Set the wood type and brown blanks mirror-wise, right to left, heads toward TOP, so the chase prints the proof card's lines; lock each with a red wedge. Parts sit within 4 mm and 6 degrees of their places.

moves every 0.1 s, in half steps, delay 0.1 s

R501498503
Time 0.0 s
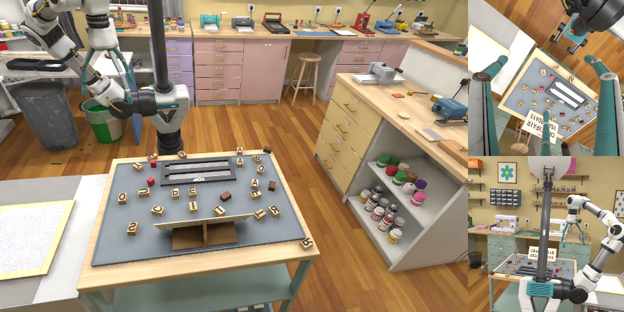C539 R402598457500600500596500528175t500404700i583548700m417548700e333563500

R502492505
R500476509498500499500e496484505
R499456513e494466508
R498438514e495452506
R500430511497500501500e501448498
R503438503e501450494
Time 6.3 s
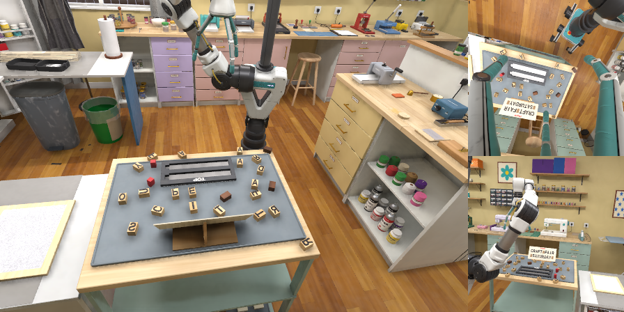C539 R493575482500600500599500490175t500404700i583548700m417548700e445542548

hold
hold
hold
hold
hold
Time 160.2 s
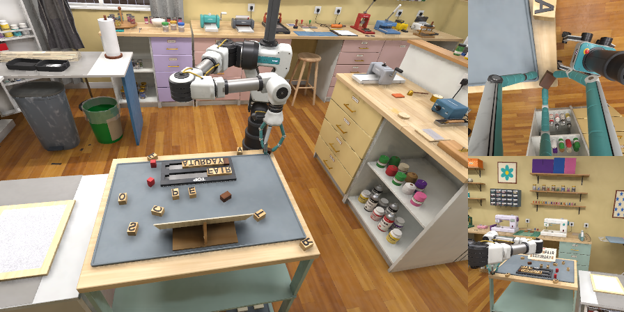C539 R548672481500600499543501591039t500472699i524511699m479510699e457603485

hold
hold
hold
R499474503
R489450496502502499500t500504499
R463428478501512502500t500503499i492498498m508498498
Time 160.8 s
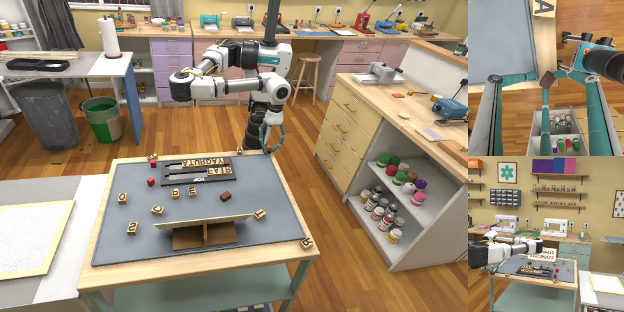C539 R547670481500600500542500591037t500475698i523511699m479510699e456601485

R433428457504524503500t500501500
R401446436504538505500
R383470425506546504500e416480551
R373488419506554504500e419490554
R369496416506558504500e431498550
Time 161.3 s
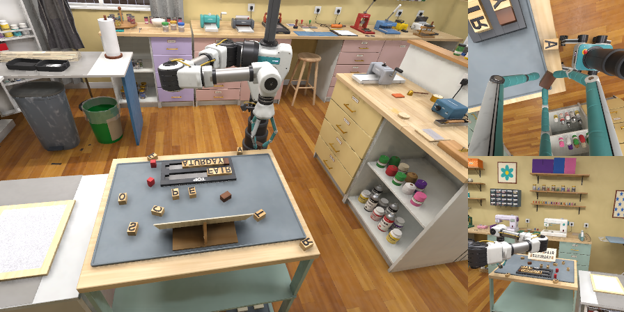C539 R529658469499600503563499578036t500477698i523511699m478510699e441595494

R370498418507562506500e439500549
R372498417507562506500e453500540
R372498417506560504500e460500537
R370498418505556502500e466502532
R371500420505550502500e477502522
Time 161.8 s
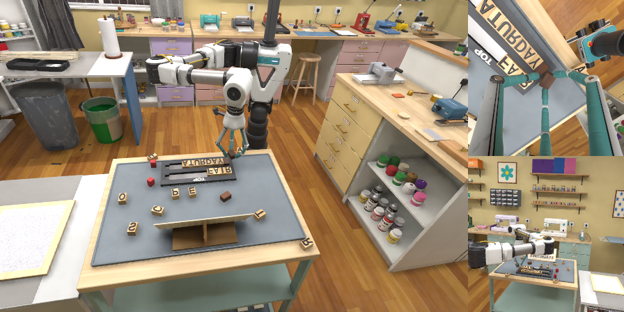C539 R500658450499600510591496541036t500477698i523511699m478510699e430595503

R381504426505540502500e486504513
R405512441503528501500
R434518458501516502500
R463514478
hold
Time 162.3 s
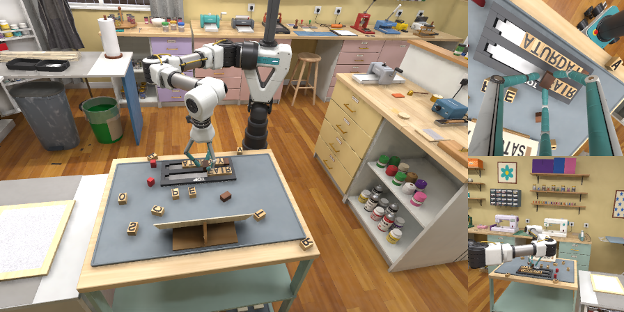C539 R478661436502599513598495517036t500477698i523511699m478510699e428596505

hold
hold
hold
hold
hold
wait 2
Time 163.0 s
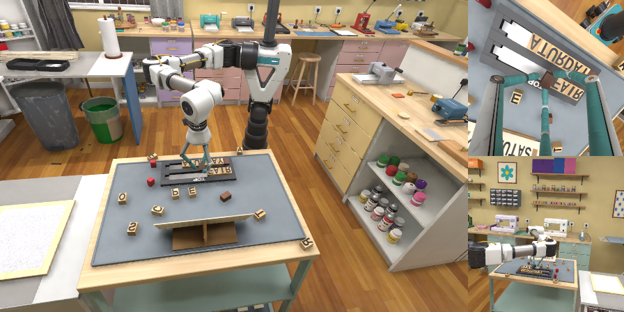C539 R476661435502599513598496517036t500477698i523511699m478510699e428596505

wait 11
R505510502494498501500
R505522502490496502500
R506528504
R508522503
R509514500498500501500
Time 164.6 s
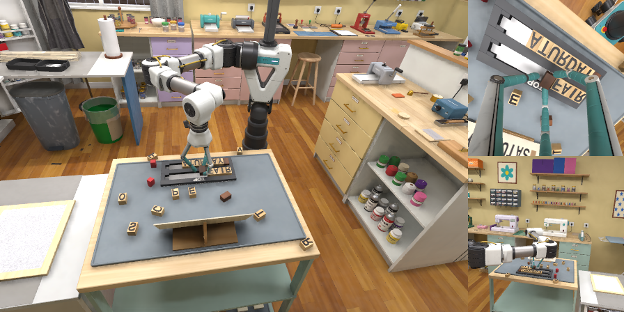C539 R477666435501600509598498519036t500477698i523511699m478510699e427598506

R510508498498500501500
R508506503491500500500
R508508507483500497500
R505508511480500496500
R505506511483500497500m507499499
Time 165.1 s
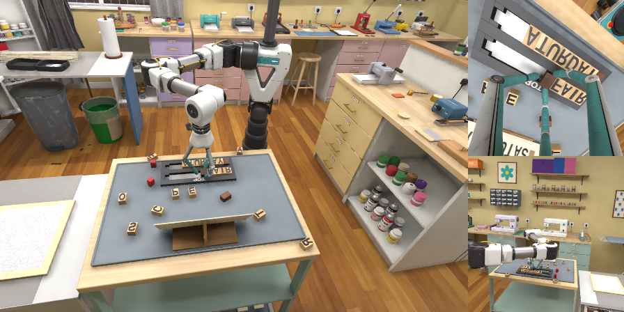C539 R478668435502600501598498519035t500477698i524511699m479509699e424600509

R505504506490500498500
hold
Ri492499499
hold
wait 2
Rm507499498
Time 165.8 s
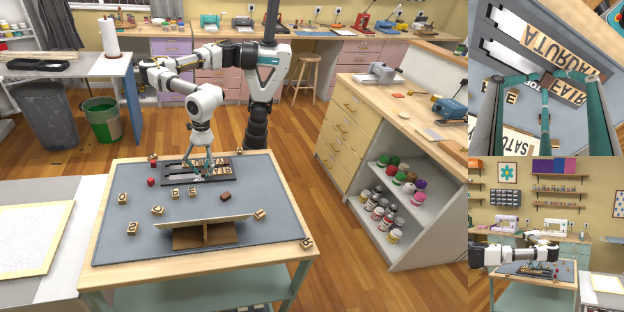C539 R479669435503600497598498519035t500477698i524510698m479509699e422601511

hold
hold
hold
R502498504t500498501i494501500m505501499
Rt500493501i500504500m498505500
R502496504t500488501i506508501m491508500
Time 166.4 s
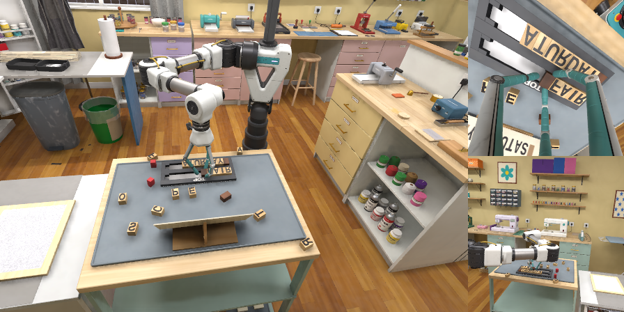C539 R479669435503600497598498519038t500474699i524510699m478510699e422601512

R503492501t500489501i508508501m490509501
R503486501i509507501m492506500
R503478501t500498500i505503500m497502500
R505472502i501501500
R517464494
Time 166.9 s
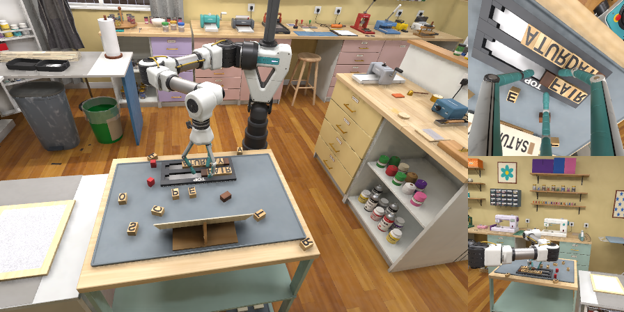C539 R479666435503600497598498519061t500464700i532519699m468518699e422600511

R533462482498502501500i499499500e521480474
R564468463498514501500e542482453
R591478448498528501500e567486431
R611488436501546502500e588494419
R622494431499558503500e603496414
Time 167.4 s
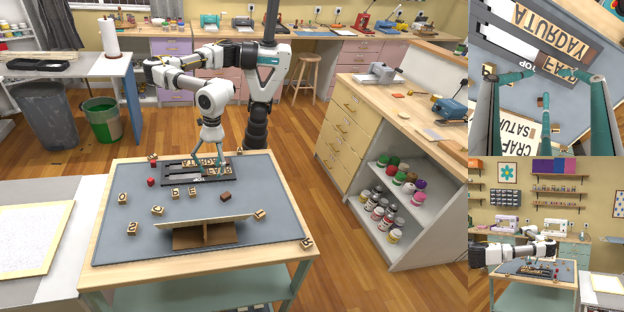C539 R493660427502600496600499504060t500464699i532518700m468518699e433596500

R624498430499566503500e612496418
R623498428498570501500
R615500421498572501500
R606504412496570502500
R589512402496560502500
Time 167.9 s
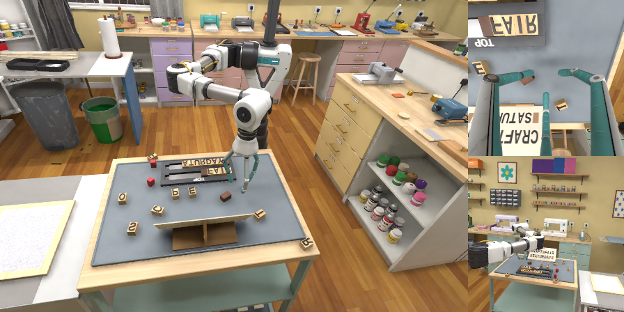C539 R519661409498600497588500453060t500464699i532518700m468518699e462595483

R568516397496550502500
R542516407498532501500
R525514426498518501500
R511508457
R502502481
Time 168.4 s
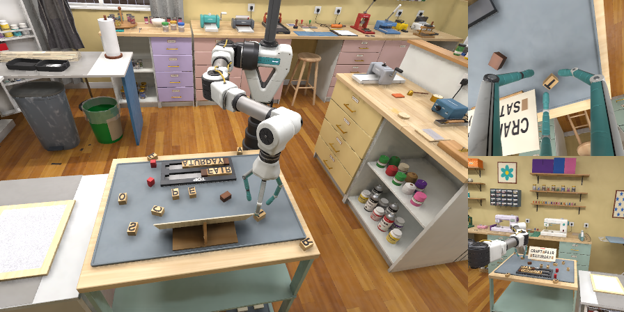C539 R529664391497600498574501433060t500464699i532518700m468518699e492596477

hold
hold
hold
hold
hold
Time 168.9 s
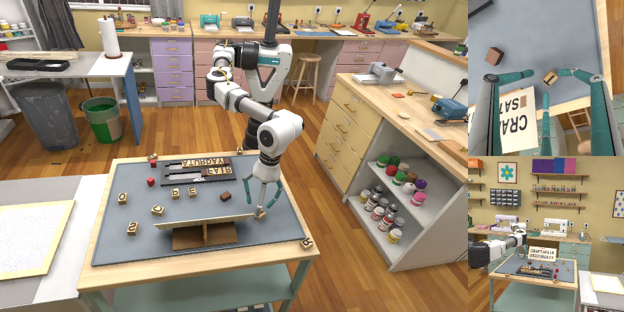C539 R529664390496600496574500433060t500464699i532518700m468518699e492596476

R503498505
hold
R503498505
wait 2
R502516504500502500500t500505500i496498500m504498500
R504532503e509514500
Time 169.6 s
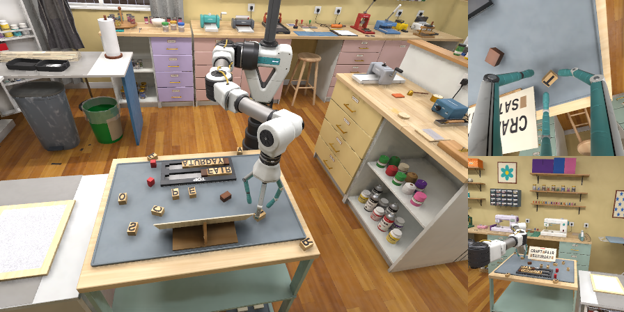C539 R529665390496600496574500433059t500465699i531518700m469518699e491597477

R504536503500504500500t500505500i496497500m504498500e509514500
R504522503t500505500i496497500m504497500e507510501
Rt500505500i495497500m504497500
Rt500505500i495498500m504497500
Rt500505500i495498500m504498500
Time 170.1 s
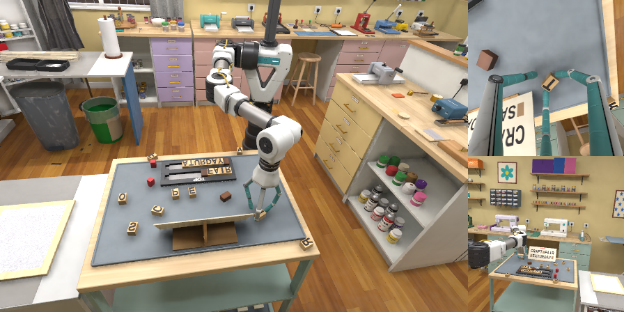C539 R529670390496600497573500432042t500473699i524514700m475514699e491599477

Rt500505500i495498500m504498500
R501498502t500505500i499500500m500501500
Rt500505500m500501500
Rt500505500
Rt500505500
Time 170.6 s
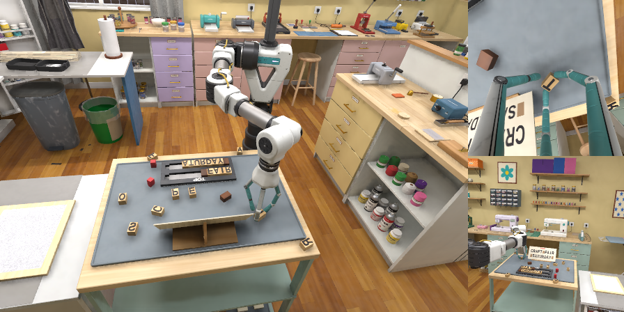C539 R529670390496600497573500432036t500482699i523513700m475514700e492599477

Rt500505500
Rt500505500
Rt500505500
Rt500505500
Rt500505500
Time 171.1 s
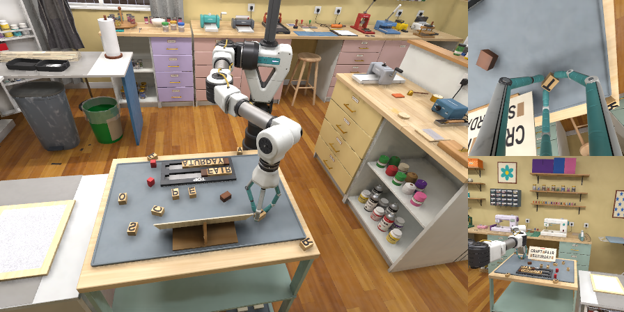C539 R529670390496600497573500432031t500490699i523513700m475514700e492599477

Rt500505500
Rt500505500
Rt500502500i498499500m501499500
Rt500503498i493496498m507496498
hold
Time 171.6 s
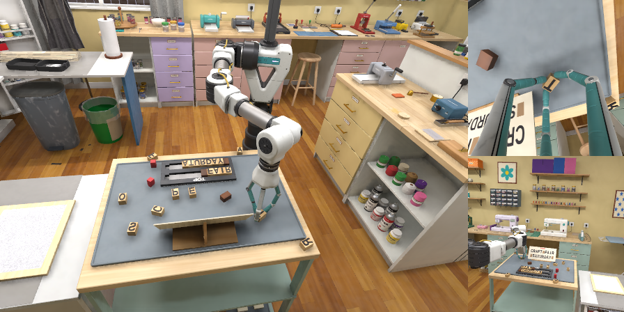C539 R529670390496600497573500432026t500495699i523513700m476513700e492599477

Rt500504498i493496498
R503494505
R501480515
R495460531498498501500t500503500
R479440550500494500500i493497498m506498499
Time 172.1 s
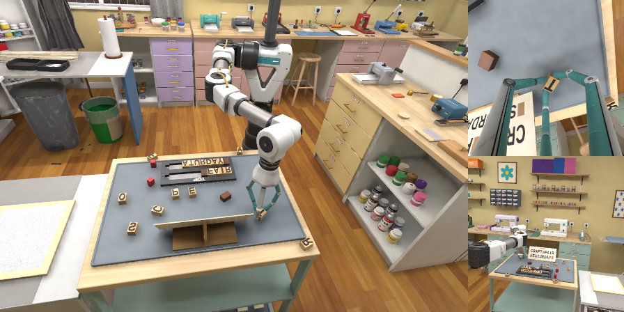C539 R529668392496600496573500432024t500496698i522512699m477512699e488598477

R459432564501488497500
R430446571503476496500i492497498m507497499
R401470576505460496500t500503498i491497498m508497498e362492541
R386486576506446495500e361500553
R381494576508438494500e373504558
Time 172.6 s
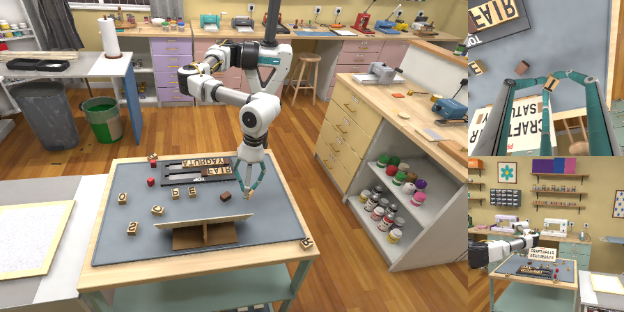C539 R512658407499600496586499450024t500497698i522512699m477512699e459594484

R383496575508434494500t500503499e387508560
R384498573509434496500e398508564
R384498573511434495500e408506563
R386498572510438498500e417506564
R389500570510444498500e423506567
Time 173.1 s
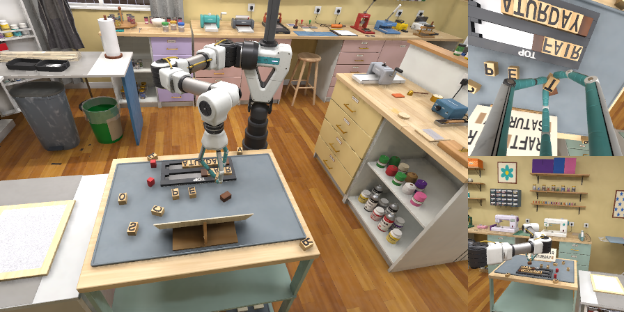C539 R486658423503600503600497498024t500497698i522512699m477512699e435595499

R398504566508454498500e433506565
R419512554506470499500
R441518539503482501500
R469516524
hold
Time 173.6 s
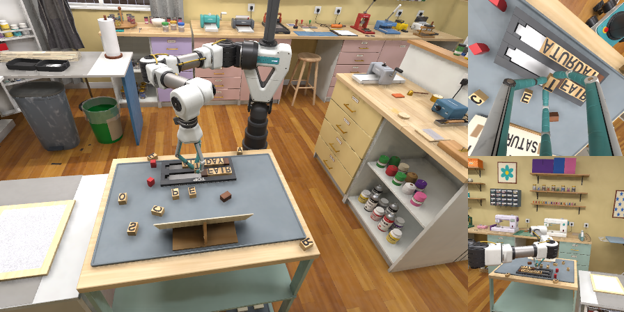C539 R468661434503600507598495521024t500497698i522512699m477512699e423597510

hold
Rt500502500m509498498
hold
hold
R503496501
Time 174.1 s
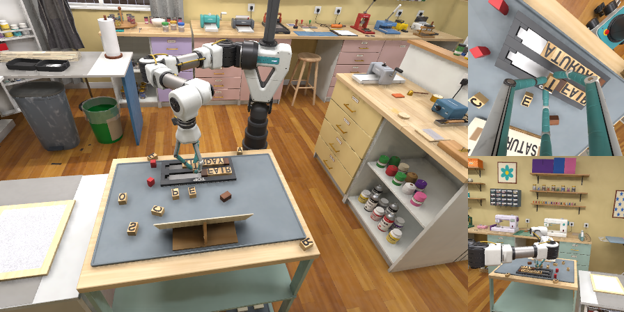C539 R468661434503600507598496521024t500496699i522512699m477512699e423597510

R502496499
hold
R502496499
hold
Ri490497498
hold
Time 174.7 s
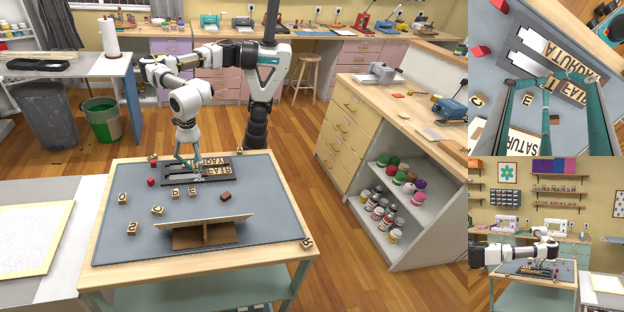C539 R468661433503600507598496521024t500496699i522512699m477512699e424597510

hold
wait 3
Rt500502499
hold
R502498504
hold
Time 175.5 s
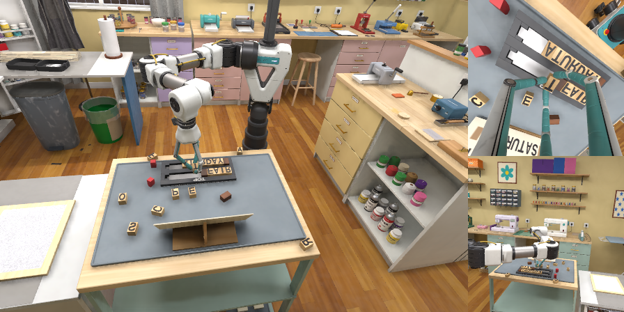C539 R468661433503600507598496521024t500496699i522512700m477512699e424597510

hold
hold
R504510505504508503500t500501500
R505522506504514505500
R507528506
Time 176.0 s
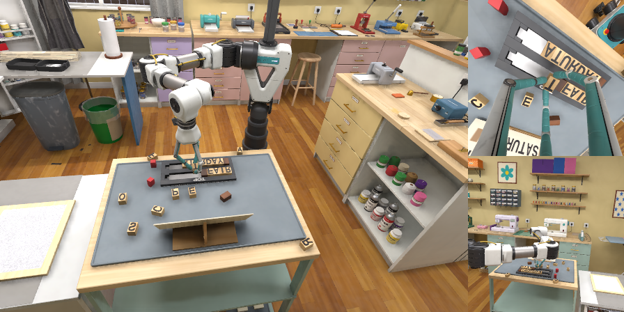C539 R468663434502600509599497517024t500496699i522512700m477512699e424598509

R508524503
R509512500
R509506500
R508506503491500500500
R508508507483500497500
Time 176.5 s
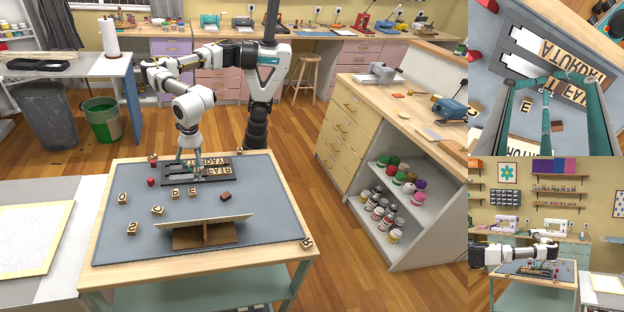C539 R469667434501600508599498515024t500496699i522512700m477512699e424600509

R505508511480500496500
R505504511483500497500
R504502509
Rt500501500i492499498m507499499
hold
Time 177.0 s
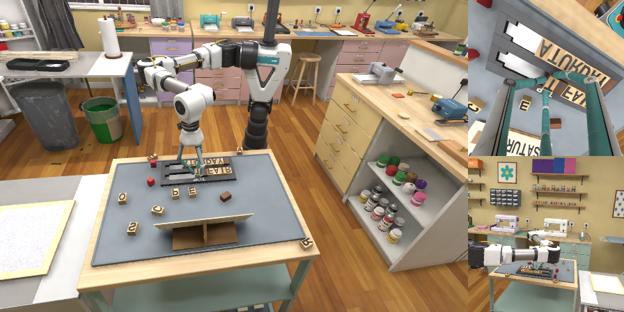C539 R470669435503600498599497515024t500496699i521512699m477512699e419601515

hold
Rt500500499i497499499m504499499
R503496501t500500499i501500500m501500500
Rt500499500m500501500
R503494501t500498500i502501500m499501499
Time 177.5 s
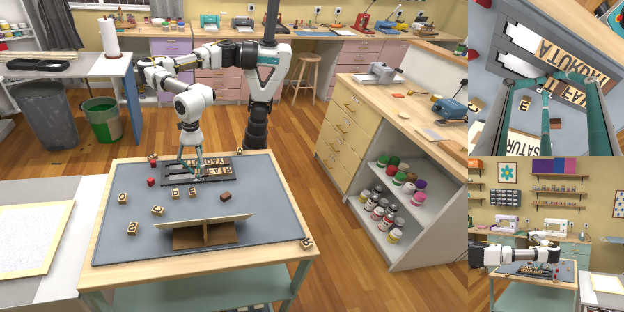C539 R470669435503600498599497515026t500495699i522512699m475512700e420601515

R502490504t500497500i502501500
R502486504t500497500i503502500m498502500
R501478502t500488500i507504500m494505500
R499470503t500477500i511507500m490507500
R486464509t500474500i514509500m486509500
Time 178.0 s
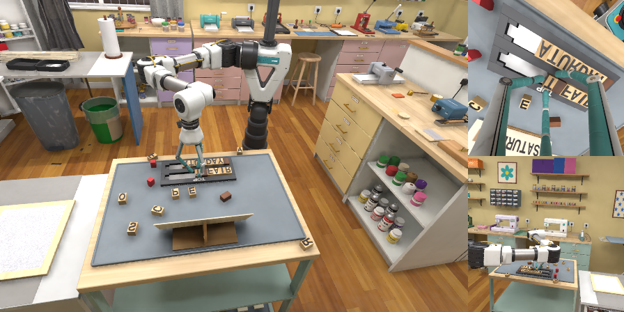C539 R470666435503600498599497515046t500481699i530516699m469517699e419600515

R467462520498504501500i509506500m491506500
R438470538500518500500i503502500m497502500e466486549
R412480553501534502500i498499500m502499500e455488572
R393490564503552501500i496498500m503498500e449492588
R386494568504566503500i496498500m504498500
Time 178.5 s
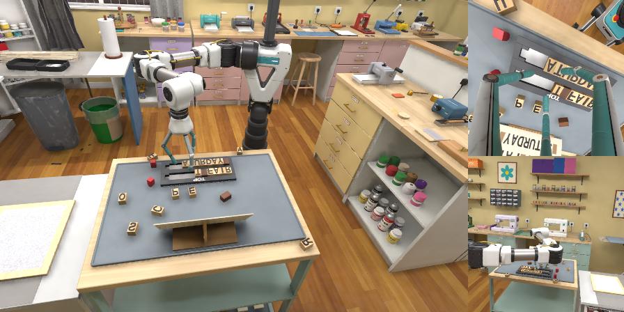C539 R455660443502600497600498497069t500464699i536521699m462522699e412597527

R384496568504574503500i496498500m504498500
R385498566504576503500i497498500m504498500
R387502565504570503500m504498500
R394510561504560500500m503498500
R417522548503542501500
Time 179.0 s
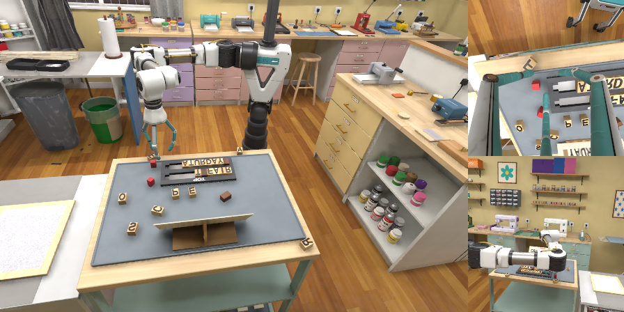C539 R429661457500600499584499446061t500464699i532518700m468519699e404598546

R445530533503524501500
R474524519501510502500
hold
hold
hold
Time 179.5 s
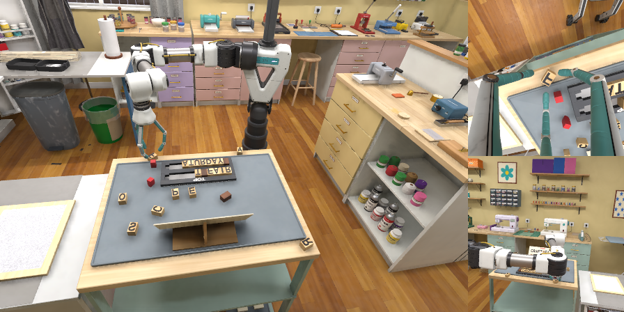C539 R421666461500600500578500437061t500464699i532518700m468518700e402599552

R499516503500502500500t500502500i498499500m502499500
R497534504t500504500i496498500m504498500
R497536504i496498500m504498500
R499522503500502500500t500504500i496497500m504497500
Rt500504500i496497500m504497500
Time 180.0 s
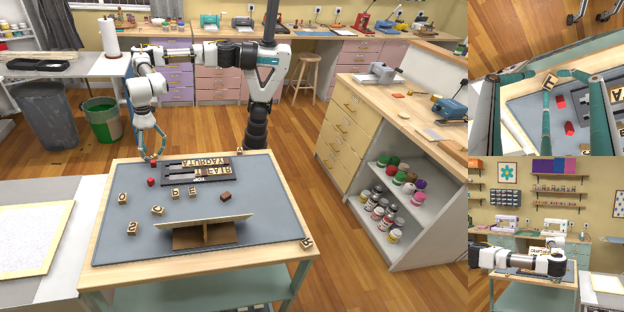C539 R420671462500600500577500436052t500468699i528516700m472516700e402600552

Rt500504500i496497500m504497500
Rt500504500i495498500m504498500
Rt500504500i495498500m504498500
Rt500504500i495498500m504498500
Rt500504500i499500500m504498500
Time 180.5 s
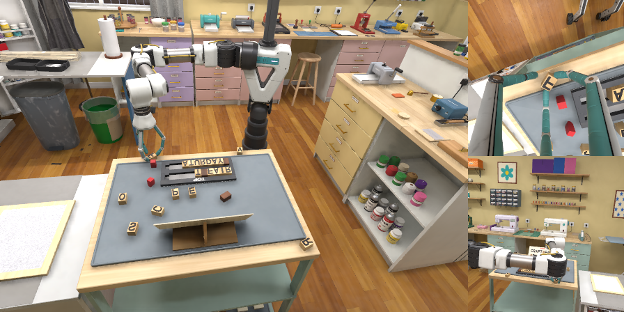C539 R420671462500600500576500436040t500474699i522513700m475514700e402600552

Rt500504501m501500500
Rt500504501m500501500
Rt500504500m500501500
R504500503t500506500m500501500
Rt500506500m500500501
Rt500505500m500500501
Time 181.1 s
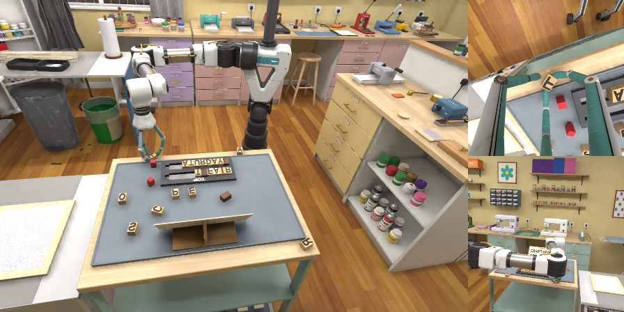C539 R420671462500600500576500435036t500483700i523513700m475514699e402600552

Rt500506500m500500501
Rt500506500m500501500
Rt500505500
Rt500506500
Rt500506500
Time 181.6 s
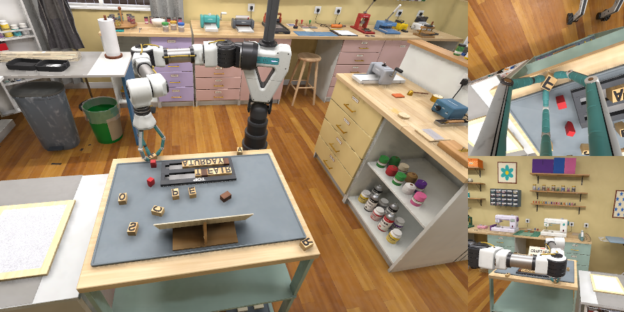C539 R420671462500600500576500435030t500491700i523513700m475514699e402600552

Rt500502499i496498499m503499500
Rt500504497i491494497m509495498
R503496501i491495497
R506476499i493497498m507496498
R513450494500496500500t500504499i493498499m507498499e502484490
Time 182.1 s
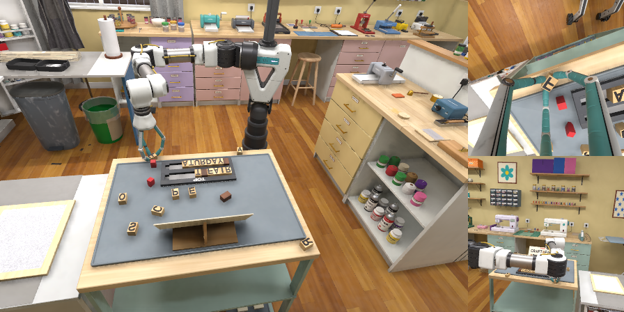C539 R420671462500600500576500436026t500493699i521512699m476513699e402600552

R537430476502482499500
R562426457503464496500
R591446439506444495500
R605470428507430492500i492497498m507496498
R613488422510422493500
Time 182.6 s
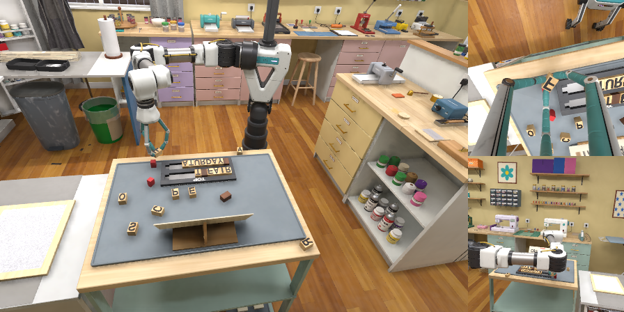C539 R432659454502600503590499456026t500494699i521512700m476514699e407597537

R615496421510422493500i491497498m508496498
R613498422509428496500m508497498e567496384
R607502427507438497500
R588510443504456498500m509498498
R566516457502474499500
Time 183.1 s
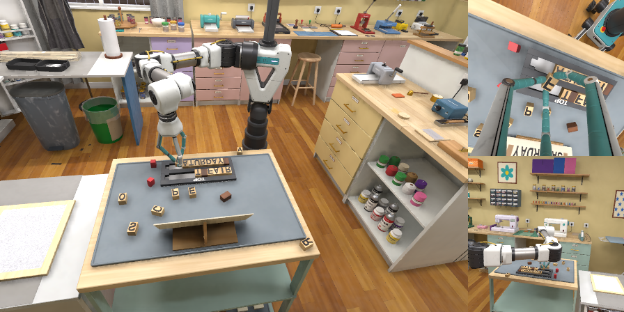C539 R456659437503599512600496509026t500494699i521513700m476513699e422596512

R536514478
R516506492
R504500500
hold
hold
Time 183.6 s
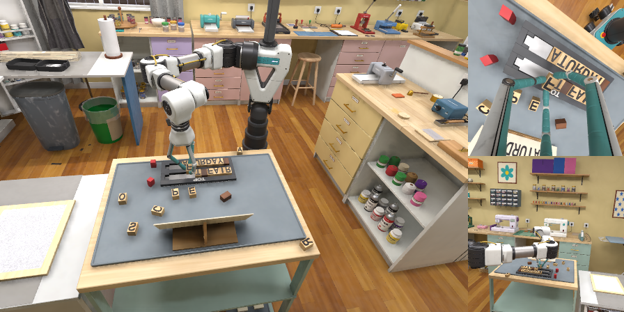C539 R463661433502599513599496516026t500494699i521513700m476514699e425597508

hold
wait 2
R504510503500496500500
R504520503500494500500
R506526504500494500500
R508522503
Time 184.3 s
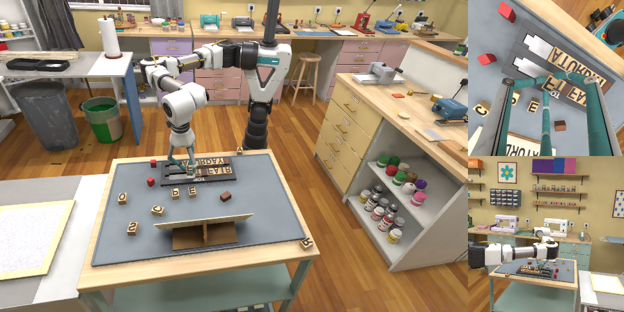C539 R463664433502599513598496519026t500494699i521513700m476514699e425599508

R509512500
R508506498497500499500
R508506503490500498500
R507508510483500497500
R506510513480500496500t500501500i491498498m508497498
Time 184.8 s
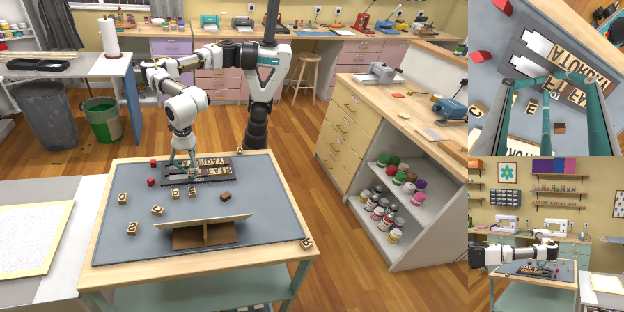C539 R464667433503600508598496520026t500494699i521512700m477514699e423601510

R505508511483500497500i492499498m506498498
hold
Ri492498498
Ri493498498m507498498
hold
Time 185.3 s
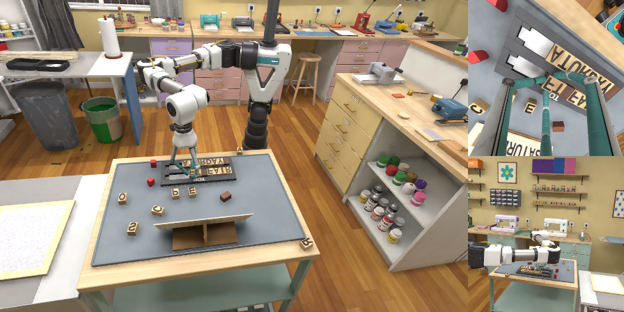C539 R465669434504600501598496520026t500494699i521512699m476513699e419602515

Ri492498498m508497498
Ri494499499m506498499
Rt500501500i498500500m502499500
Rt500499500i501500500m499500500
R503494501t500498500i501501500m499501500
Rt500498500i502501500m498501500
R501490502t500497500i502502500m498502500
R502486504t500493500i505503500m495503500
R502478504t500482500i509505500m491506500
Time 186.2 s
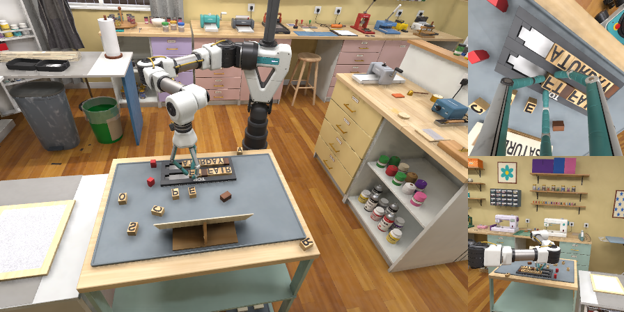C539 R465668434504600501598496520035t500489699i525514700m473515699e419601515

R504472505t500476500i513507500m487508500
R515464513t500481500i509505500e497482504
R529462524500504500500t500490500i504503500m495503500
R547468538499528503500i499500500m501500500
R561480549500556504500i497499500m503498500
